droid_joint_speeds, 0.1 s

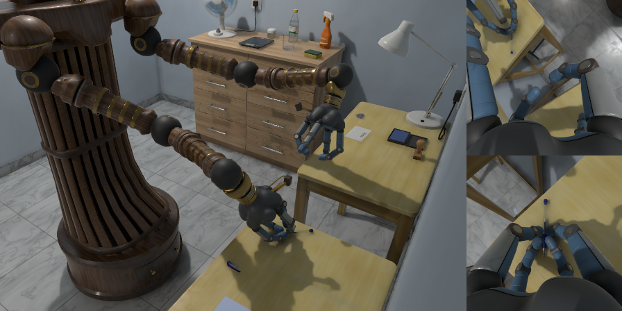R joints -35 63 66 74 -20 -91 64, 933 -89 25, 43 44 -79, 12 -90 -43, 12, tips 0 -16 179, 16 0 179, 1 15 178, -17 0 179. L joints 22 73 -47 49 78 -98 20, 901 169 129, 0 -53 -85, -100 0 0, 32, tips 0 26 163, 143 0 160, 0 -26 163, -146 0 157. Torso joints 149. Camera 1252 -838 794, -47 70 -54, 83 56 0

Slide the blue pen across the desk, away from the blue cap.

[0.19, 0.04, -0.11, -0.28, 0.14, -0.34, -0.48, 0.93, 0.000, 0.000, 0.000, 0.000, 0.000, 0.000, 0.000, 0.000, 0.000, 0.000, 0.000, 0.000, 0.00, 0.00, 0.00, 0.00, 0.00, 0.00, 0.00, 0.84, 0.000, 0.000, 0.000, 0.000, 0.000, 0.000, 0.000, 0.000, 0.000, 0.000, 0.000, 0.000, 0.000]
